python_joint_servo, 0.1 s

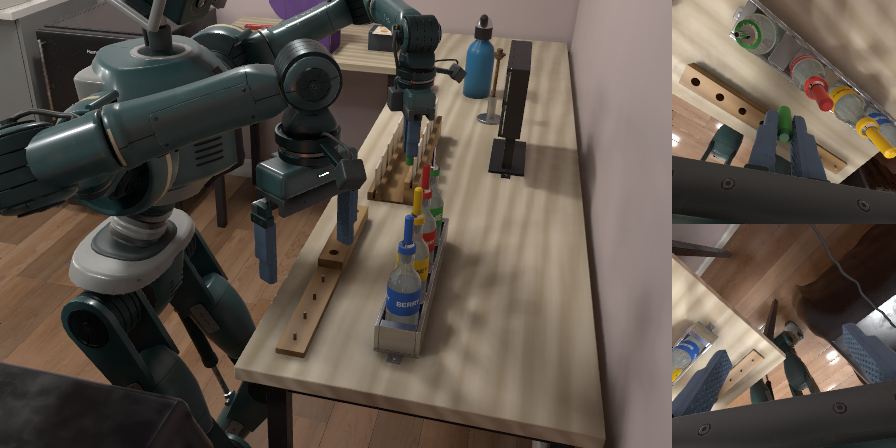R joints 148 64 -126 96 -66 106 -123, 402 -389 344, 0 0 -100, -50 -86 0, 110. L joints 118 37 -103 102 -68 89 -93, 436 141 258, 0 0 -100, 41 -91 0, 13. Torso joints 387. Base. Camera 604 -1051 773, -22 84 -49, 97 26 2
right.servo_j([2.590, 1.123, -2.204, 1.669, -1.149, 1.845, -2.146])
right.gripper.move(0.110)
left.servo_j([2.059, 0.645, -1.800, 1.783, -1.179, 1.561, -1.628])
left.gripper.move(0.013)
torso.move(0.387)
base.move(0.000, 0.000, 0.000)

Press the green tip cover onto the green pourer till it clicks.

left.servo_j([2.076, 0.716, -1.790, 1.699, -1.186, 1.643, -1.764])
left.gripper.move(0.000)
